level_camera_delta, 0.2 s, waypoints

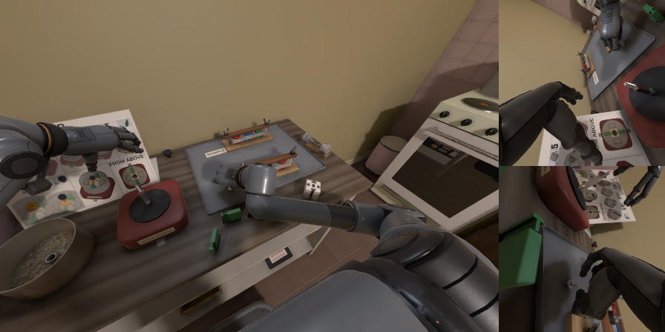R -68 474 393, 3 86 52, -94 -14 29, 13, tips 17 26 107, 26 66 109, 6 43 75, -13 41 66. L -371 312 353, -30 86 42, -73 8 -67, 96, tips 17 13 122, 29 -106 123, 6 -107 125, -18 -107 121. Base. Camera 509, 0 70 71, 100 0 0

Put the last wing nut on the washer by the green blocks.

R500512500500501500501t500499500i499500500m500500500r500500500 L500500500t500500500i500500500m500500500r500500500 B500500500
